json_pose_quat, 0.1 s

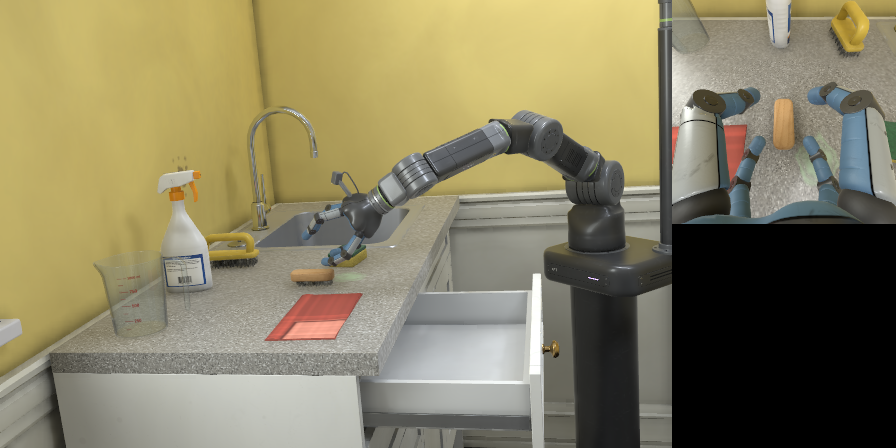R 809 -48 1005, 59 -60 -54, -77 -23 -60, 78, tips 0 -47 147, 47 0 146, 1 48 147, -47 0 146. Camera 1607 1421 1393, -49 -85 -20, -85 51 -9
{"arm": {"position": [0.809, -0.048, 1.005], "rotation": [0.001, 0.619, -0.622, 0.479], "gripper": 0.078, "thumb": [0.000, -0.047, 0.147], "index": [0.047, 0.000, 0.146], "middle": [0.001, 0.048, 0.147], "ring": [-0.047, 0.000, 0.146]}}

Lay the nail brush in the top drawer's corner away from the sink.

{"arm": {"position": [0.811, -0.049, 1.003], "gripper": 0.079, "middle": [0.001, 0.048, 0.146], "ring": [-0.048, 0.000, 0.147]}}
